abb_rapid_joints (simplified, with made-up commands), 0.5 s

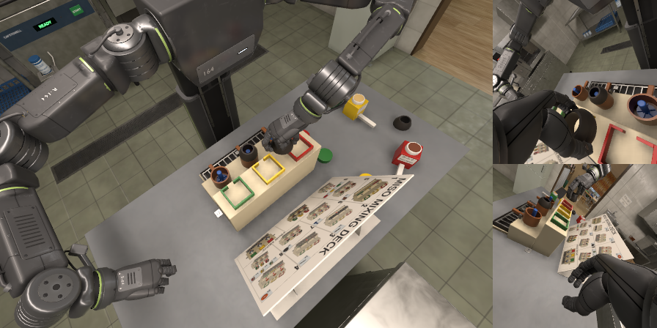R joints 83 83 -92 82 127 -71 -80, 448 -449 200, 0 0 -100, 34 94 0, 22, tips 13 22 104, 20 57 105, 6 56 105, -9 34 55, -18 33 50. L joints 93 29 -98 110 113 -53 -48, 388 -32 229, 8 -3 -100, 48 88 2, 51, tips 13 -7 105, 20 -71 105, 5 -70 105, -8 -36 47, -18 -35 43. Torso joints 752. Base. Camera 626 -273 750, -43 22 -88, 62 78 -10
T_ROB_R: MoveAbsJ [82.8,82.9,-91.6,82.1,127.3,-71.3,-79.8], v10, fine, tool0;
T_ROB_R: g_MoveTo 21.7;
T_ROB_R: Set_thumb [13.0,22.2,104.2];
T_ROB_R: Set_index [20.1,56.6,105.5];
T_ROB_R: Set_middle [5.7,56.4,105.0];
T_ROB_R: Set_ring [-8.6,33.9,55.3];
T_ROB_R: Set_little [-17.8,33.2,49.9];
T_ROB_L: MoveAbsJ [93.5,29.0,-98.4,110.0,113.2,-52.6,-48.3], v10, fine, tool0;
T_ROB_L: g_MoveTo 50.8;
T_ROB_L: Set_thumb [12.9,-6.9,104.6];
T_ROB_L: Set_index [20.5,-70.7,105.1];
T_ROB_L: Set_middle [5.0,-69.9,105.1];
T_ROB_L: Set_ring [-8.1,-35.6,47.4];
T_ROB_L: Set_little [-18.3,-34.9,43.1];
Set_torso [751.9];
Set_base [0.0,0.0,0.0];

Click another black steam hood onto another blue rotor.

T_ROB_R: MoveAbsJ [83.0,83.1,-91.0,82.6,126.9,-71.8,-79.1], v10, fine, tool0;
T_ROB_R: g_MoveTo 21.8;
T_ROB_R: Set_thumb [12.9,22.3,104.2];
T_ROB_R: Set_index [20.0,57.3,105.5];
T_ROB_R: Set_middle [5.7,56.3,105.0];
T_ROB_R: Set_ring [-8.7,34.0,55.0];
T_ROB_R: Set_little [-18.3,33.2,49.4];
T_ROB_L: MoveAbsJ [88.1,-0.1,-98.3,95.8,112.6,-52.3,-55.7], v400, fine, tool0;
T_ROB_L: g_MoveTo 35.9;
T_ROB_L: Set_thumb [13.2,-26.1,102.6];
T_ROB_L: Set_index [19.6,-61.9,104.5];
T_ROB_L: Set_middle [4.9,-58.8,103.2];
T_ROB_L: Set_ring [-8.2,-34.9,48.0];
T_ROB_L: Set_little [-18.0,-34.9,43.2];
Set_torso [748.1];
